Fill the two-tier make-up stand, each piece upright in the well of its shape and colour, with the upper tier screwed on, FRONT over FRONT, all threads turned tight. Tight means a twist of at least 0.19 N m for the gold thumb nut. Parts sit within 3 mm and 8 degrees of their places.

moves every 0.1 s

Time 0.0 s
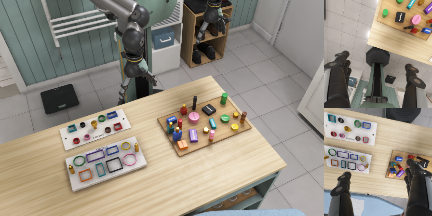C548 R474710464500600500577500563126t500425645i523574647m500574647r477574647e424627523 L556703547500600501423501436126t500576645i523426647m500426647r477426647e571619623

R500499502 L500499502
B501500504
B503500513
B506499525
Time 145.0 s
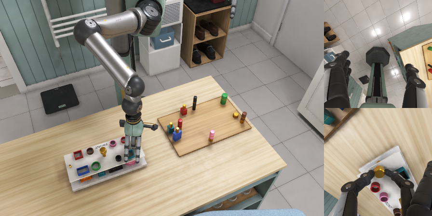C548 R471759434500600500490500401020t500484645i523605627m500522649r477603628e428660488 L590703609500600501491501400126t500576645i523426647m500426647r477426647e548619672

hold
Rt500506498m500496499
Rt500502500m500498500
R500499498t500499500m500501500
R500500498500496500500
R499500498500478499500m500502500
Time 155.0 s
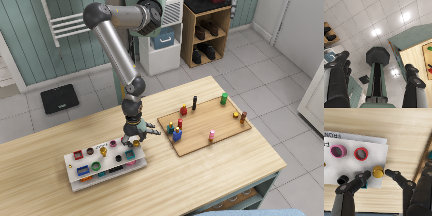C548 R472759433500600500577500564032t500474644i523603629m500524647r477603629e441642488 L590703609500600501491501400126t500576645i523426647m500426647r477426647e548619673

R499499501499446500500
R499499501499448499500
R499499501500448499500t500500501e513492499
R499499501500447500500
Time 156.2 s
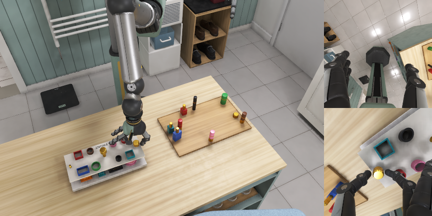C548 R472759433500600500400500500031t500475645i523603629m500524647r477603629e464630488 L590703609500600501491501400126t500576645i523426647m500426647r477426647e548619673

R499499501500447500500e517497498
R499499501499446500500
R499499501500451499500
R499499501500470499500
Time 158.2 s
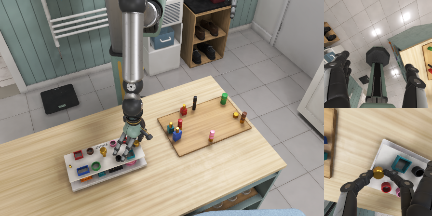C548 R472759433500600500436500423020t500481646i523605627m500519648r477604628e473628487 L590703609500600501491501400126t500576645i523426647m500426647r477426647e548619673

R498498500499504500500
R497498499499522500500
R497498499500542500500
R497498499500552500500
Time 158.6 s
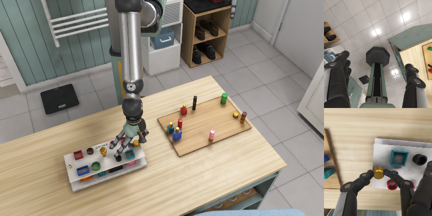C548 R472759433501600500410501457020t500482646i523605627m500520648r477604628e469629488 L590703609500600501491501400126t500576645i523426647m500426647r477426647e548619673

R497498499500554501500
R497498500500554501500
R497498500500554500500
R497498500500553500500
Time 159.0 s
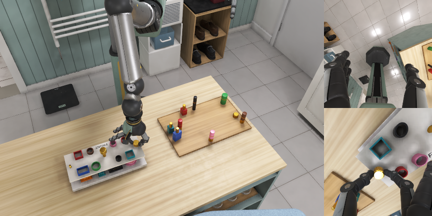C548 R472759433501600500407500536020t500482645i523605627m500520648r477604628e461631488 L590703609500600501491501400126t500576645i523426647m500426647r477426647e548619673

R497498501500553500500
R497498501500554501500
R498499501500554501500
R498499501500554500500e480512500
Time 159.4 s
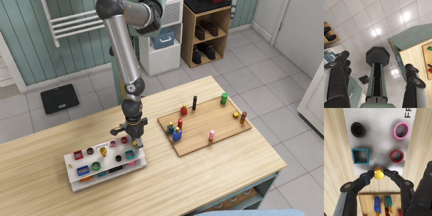C548 R471759432500600500463500593020t500483645i523605627m500521648r477604628e453634488 L590703609500600501491501400126t500576645i523426647m500426647r477426647e548619673

R498498502500553500500
R499498502500553500500
R499499502500553500500
R500499502500553500500
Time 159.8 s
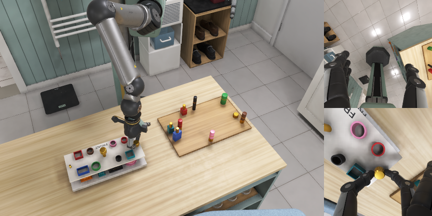C548 R471759433500600500542500591020t500483645i523605627m500521648r477604628e444639488 L590703609500600501491501400126t500576645i523426647m500426647r477426647e548619673

R500499502500552500500
R501499502500553500500
R501499501500553500500
R501498501500552500500
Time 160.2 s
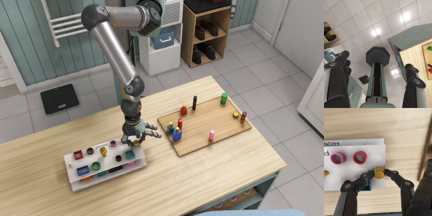C548 R471760433500600500595500532020t500483645i523605627m500521648r477604628e438645488 L590703609500600501491501400126t500576645i523426647m500426647r477426647e548619673

R501498501500553500500
R501498501500553500500
R501498500500553500500e490517497
R501499499500552500500
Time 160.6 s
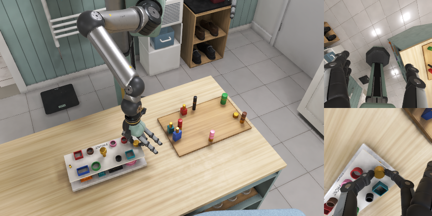C548 R471760433500600500589500454020t500483645i523605627m500521648r477604628e433651488 L590703609500600501491501400126t500576645i523426647m500426647r477426647e548619673

R502499499500553500500
R502498499500553500500
R501498499500553500500
R501499499499552500500
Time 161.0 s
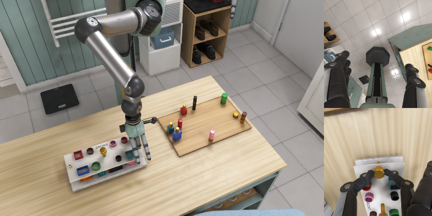C548 R471760434500600500527500404020t500482645i523605627m500521648r477604628e430657488 L590703609500600501491501400126t500576645i523426647m500426647r477426647e548619673

R501499499499549501500
R500498498500530500500
R500498498500510500500
hold
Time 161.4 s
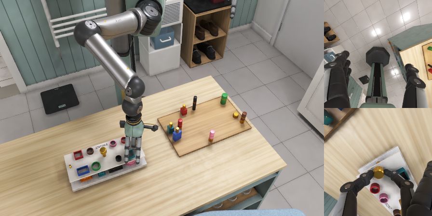C548 R472760434500600500490500401020t500482645i523605627m500520648r477604628e429661487 L590703609500600501491501400126t500576645i523426647m500426647r477426647e548619672

hold
Rt500506498m500496499
Rt500502500m500499500
R499498498499500499500t500499500m500501500
R499497499499496499500
R499497499499477500500t500500499m500502500
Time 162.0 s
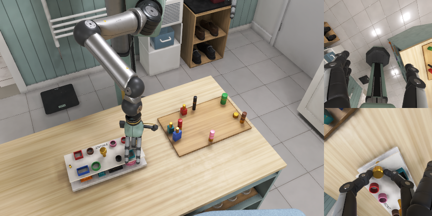C548 R472759433500600500496500400024t500479646i523605627m500521648r477604628e428660488 L590703609500600501491501400126t500576645i523426647m500426647r477426647e548619672

R499498500500457500500t500500499m500502500
R499498500500448500500t500499499m500504500e507490499
R498498500499447500500t500496499i500499501m500505499
R498499500499447499500t500496499m500502499r500499501
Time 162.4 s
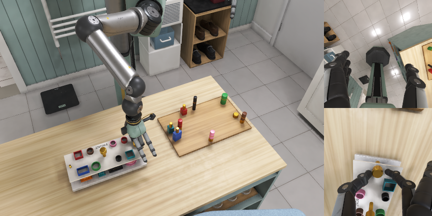C548 R472759433500600499568500426031t500476645i523604627m500525648r477604628e431656488 L590703609500600501491501400126t500576645i523426647m500426647r477426647e548619673

R499499501500446499500i500498501m500500499
R499499502500447500500t500499500i500499501
R499499501500448500500i500499501
R500499501500448500500m500499499
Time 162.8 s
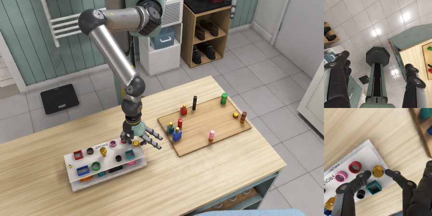C548 R471759433500600500600500498032t500474645i523603628m500525647r477603629e435649488 L590703609500600501491501400126t500576645i523426647m500426647r477426647e548619673

R499499501500447500500
R499499501500447499500
R499499501499447499500
R499498501499448500500
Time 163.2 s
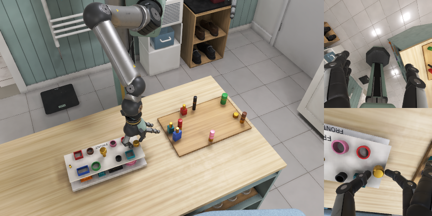C548 R472759433500600500570500571031t500475645i523603629m500524646r477603629e440643488 L590703609500600501491501400126t500576645i523426647m500426647r477426647e548619673

R499498501500447500500
R499499501500447500500
R499499501500447499500
R499499501500446499500
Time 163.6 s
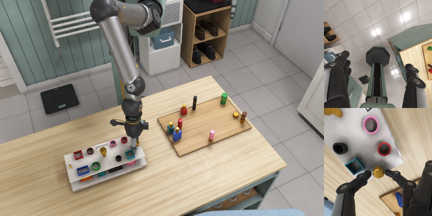C548 R472759433500600500496500600031t500475645i523603629m500524646r477603629e447637488 L590703609500600501491501400126t500576645i523426647m500426647r477426647e548619673

R499499501499446499500
R499499501499447500500e515492499
R499499501500447500500
R499499501500447500500
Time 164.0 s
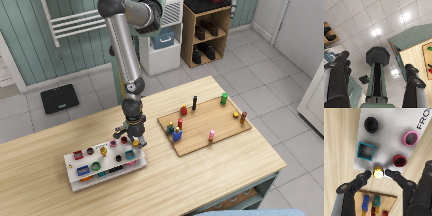C548 R472759433500600500425500566031t500475645i523603629m500524646r477603629e455633488 L590703609500600501491501400126t500576645i523426647m500426647r477426647e548619673

R498499501500448500500
R499498501500447499500
R499498501500448499500
R499499501499448500500
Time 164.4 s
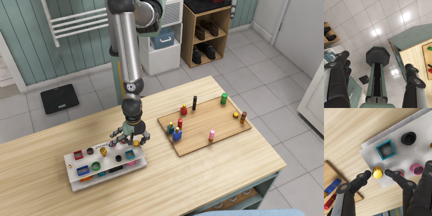C548 R472759433500600500400500491031t500475645i523603629m500524646r477603629e463630488 L590703609500600501491501400126t500576645i523426647m500426647r477426647e548619673

R499499501499447500500
R499499501500448499500
R499499501500452499500
R499499501500469500500
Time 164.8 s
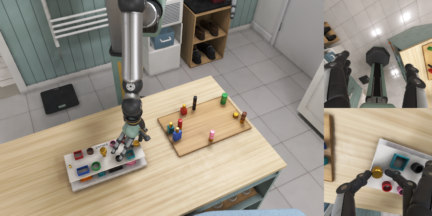C548 R472759433500600500433500426031t500475645i523603629m500524646r477603629e472628488 L590703609500600501491501400126t500576645i523426647m500426647r477426647e548619673

R499499502500490500500
hold
hold
Rt500504501i500502498m500498501r500501499
Rt500503501
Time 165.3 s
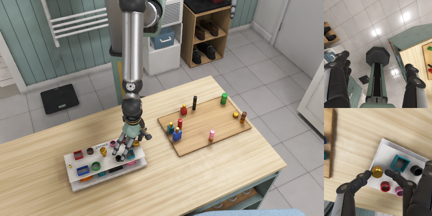C548 R472759433500600500436500423030t500475645i523603629m500523646r477603629e473628488 L590703609500600501491501400126t500576645i523426647m500426647r477426647e548619673

Rt500504501
Rt500504501m500498501
Ri500499500m500498501
Rt500505500m500497500
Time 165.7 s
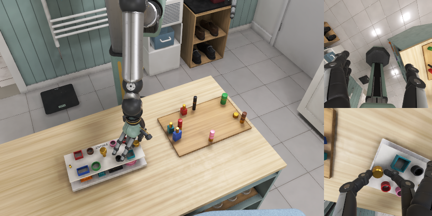C548 R472759433500600500436500424025t500478647i523603628m500521648r477604628e473628488 L590703609500600501491501400126t500576645i523426647m500426647r477426647e548619673

R498499500t500506499m500496500
Rt500508498i500499501m500496499
Rt500510497i500498502m500496499
Rm500496499
Rt500510496i500499501
Rt500510496
R498499500500504500500t500510496
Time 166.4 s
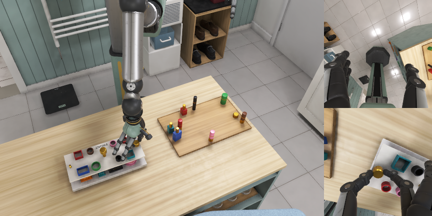C548 R472759433500600500436500423021t500480646i523601630m500519648r477604628e473628487 L590703609500600501491501400126t500576645i523426647m500426647r477426647e548619673

R498499500500522500500e489502500
R497499499499542501500m500495499
R497499500499552501500
R497498500500554500500
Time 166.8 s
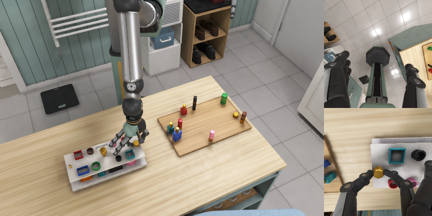C548 R472759433500600500406500466021t500481646i523601630m500520648r477604628e467629488 L590703609500600501491501400126t500576645i523426647m500426647r477426647e548619673

R497499500500554500500
R498499500500554501500
R498498501500554501500
R498498501500554500500
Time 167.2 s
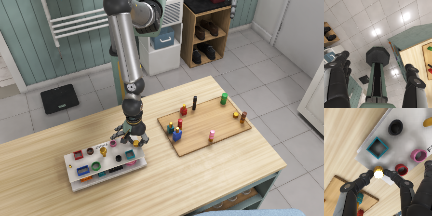C548 R472759433500600500411500545021t500481645i523601630m500520648r477604628e459631488 L590703609500600501491501400126t500576645i523426647m500426647r477426647e548619673

R498498501500554500500e478511500
R498498502500553500500
R499499502500553500500
R499499502500552501500
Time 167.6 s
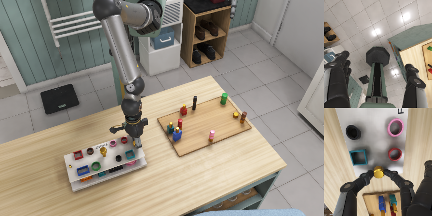C548 R472759433500600500473501596021t500482645i523601630m500520649r477604628e449636489 L590703609500600501491501400126t500576645i523426647m500426647r477426647e548619673

R499498502500552501500
R500498502500552500500
R500498501500553500500
R500498501500554500500
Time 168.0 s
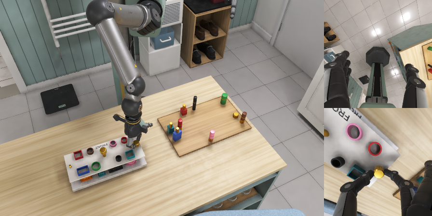C548 R471759433500600500551500586021t500482645i523601630m500521649r477604628e443640488 L590703609500600501491501400126t500576645i523426647m500426647r477426647e548619673

R500499501500553500500
R501498501500553500500
R501498501500553500500
R501498501500552500500
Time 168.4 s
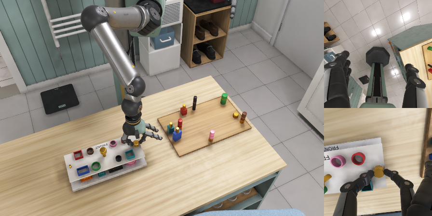C548 R471759433500600500597500523021t500482645i523601630m500521649r477604628e437646488 L590703609500600501491501400126t500576645i523426647m500426647r477426647e548619673

R501498501500553500500
R501498500500554500500
R501498500499553500500
R501499500499553500500
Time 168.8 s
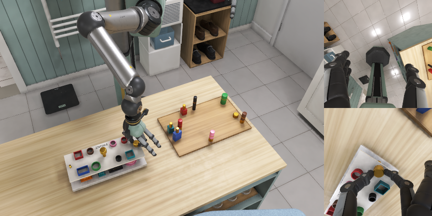C548 R471759433500600500583500445021t500482645i523601630m500520649r477604628e433652488 L590703609500600501491501400126t500576645i523426647m500426647r477426647e548619673

R501498500500552500500e491517498
R501498499500553500500
R501499499499553500500
R501498499499550500500
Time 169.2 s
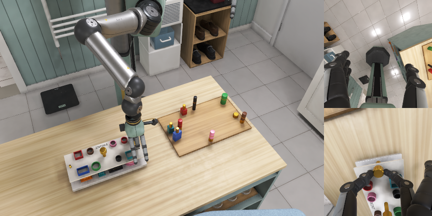C548 R471759433500600500517500401021t500481645i523601630m500520648r477604628e429659488 L590703609500600501491501400126t500576645i523426647m500426647r477426647e548619673

R500498499500530500500
hold
R500498499499501500500
hold
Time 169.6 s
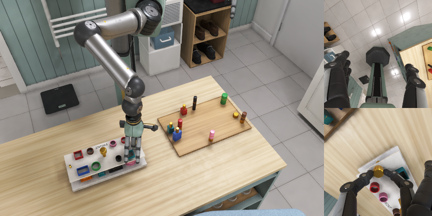C548 R471759433499600500490500400021t500481645i523601630m500520648r477604628e428661487 L590703609500600501491501400126t500576645i523426647m500426647r477426647e548619672

hold
Rt500507498m500496499
Rt500502500m500499500
Rt500499500m500501500
R500499499500496499500
R500499499500479499500m500501500
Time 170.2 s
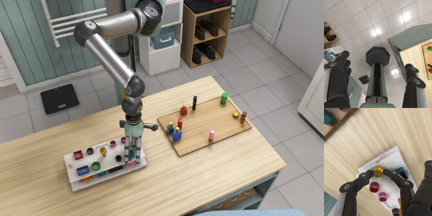C548 R472759433500600500492500400024t500479646i523601630m500520649r477604628e428661487 L590703609500600501491501400126t500576645i523426647m500426647r477426647e548619672

R499499500499460500500t500500499m500502500
R499499501499451500500t500498499m500504500
R499499501500450500500t500495499m500506499
R498499500500449500500t500495499i500501500m500503499r500499501
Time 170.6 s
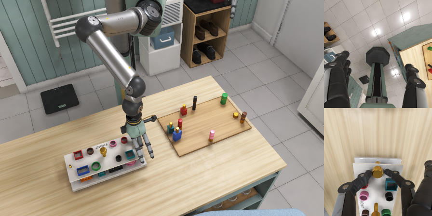C548 R472759433500600500557500418029t500476645i523601630m500524648r477604628e431655487 L590703609500600501491501400126t500576645i523426647m500426647r477426647e548619673

R498499500500451499500m500501498
R499499501500451499500t500499500m500499499
R499498502500450500500t500501500m500499499e508490500
R499498502500450500500
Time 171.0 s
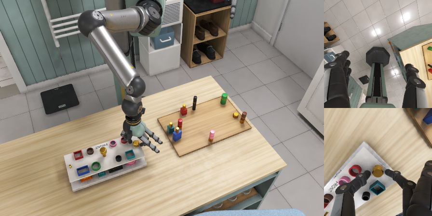C548 R471759433500600500598500480033t500473645i523603629m500524647r477603629e435650488 L590703609500600501491501400126t500576645i523426647m500426647r477426647e548619673

R500499501500449499500m500499500
R499499501500451499500
R499499501499450500500
R499499501499450500500
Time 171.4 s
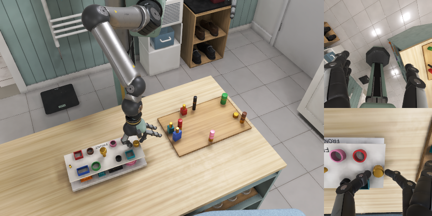C548 R472759433500600500584500554031t500474645i523602629m500524647r477603629e439644488 L590703609500600501491501400126t500576645i523426647m500426647r477426647e548619673

R499499501500450500500
R499499501500451499500
R499499501500453499500
R499499501500466500500
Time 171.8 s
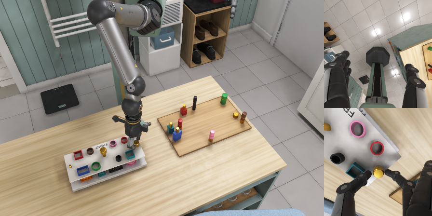C548 R472759433500600500525500597030t500475645i523602630m500524647r477603629e445639488 L590703609500600501491501400126t500576645i523426647m500426647r477426647e548619673

R499499501500479500500
R499499501500490500500
hold
hold
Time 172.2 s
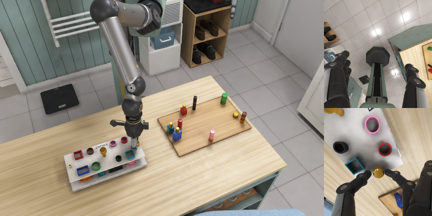C548 R472759433499600500504500600031t500475645i523602630m500524647r477603629e447637488 L590703609500600501491501400126t500576645i523426647m500426647r477426647e548619673

R499500501t500502500m500498500
R499501501t500505500m500495500
R500502501m500495500
Rt500505500m500495500
